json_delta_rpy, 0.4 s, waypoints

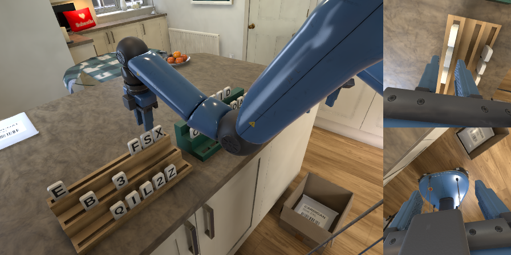R 446 -120 116, 4 1 -100, 0 -100 -1, 94. L 499 501 185, 13 5 -99, -89 -43 -14, 30. Base. Camera -85 509 549, 79 -21 -57, -31 -95 -8

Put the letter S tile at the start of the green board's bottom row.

{"right": {"position": {"x": 0.3, "y": -0.5, "z": -0.2}}, "left": {"position": {"x": -2.0, "y": 6.4, "z": -6.1}, "rotation": {"roll": -0.6, "pitch": 1.9, "yaw": -0.1}}}
